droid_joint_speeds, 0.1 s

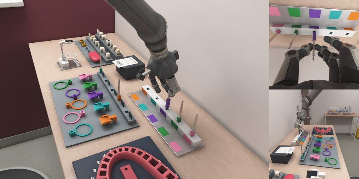R joints -7 58 10 76 -7 31 -121, 790 209 988, 31 21 -93, -55 84 1, 0, tips 0 -14 177, 30 39 179, 0 10 176, -30 25 178. Torso joints 926. Base. Camera 722 -516 1463, -8 83 -56, 99 12 4

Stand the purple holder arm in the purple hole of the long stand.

[-0.01, 0.02, -0.01, 0.02, 0.00, -0.05, 0.03, 1.00, 0.000, 0.000, 0.000, 0.000, 0.000, 0.000, 0.000, 0.000, 0.000, 0.000, 0.000, 0.000, 0.000, 0.000, 0.000, 0.00]
